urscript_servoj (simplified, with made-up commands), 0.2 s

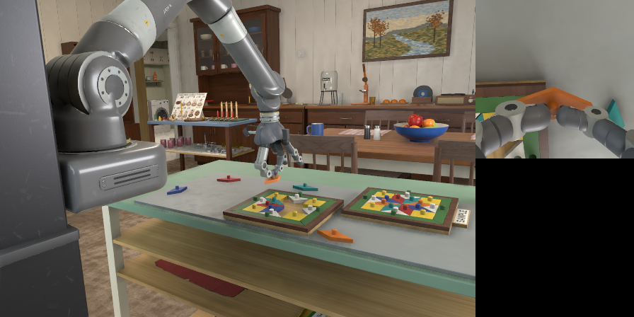R joints -13 45 -14 94 2 46 -20, 666 32 74, 6 0 -100, 100 2 6, 4, tips 0 -16 158, 30 123 158, 0 12 160, -30 126 155. Torso joints 738. Base. Camera -268 -619 357, 75 64 -19, 64 -77 -4
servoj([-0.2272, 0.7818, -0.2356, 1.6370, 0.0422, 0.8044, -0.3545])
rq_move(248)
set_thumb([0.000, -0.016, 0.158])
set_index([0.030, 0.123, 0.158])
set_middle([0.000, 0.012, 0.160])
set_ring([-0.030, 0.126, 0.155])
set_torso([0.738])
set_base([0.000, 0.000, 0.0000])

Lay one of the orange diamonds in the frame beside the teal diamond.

servoj([-0.1221, 0.7257, -0.1766, 1.7335, 0.0136, 0.7588, -0.5530])
rq_move(255)
set_thumb([0.000, -0.011, 0.156])
set_index([0.030, 0.124, 0.158])
set_middle([0.000, 0.005, 0.157])
set_ring([-0.030, 0.126, 0.156])
set_base([0.000, 0.000, 0.0004])
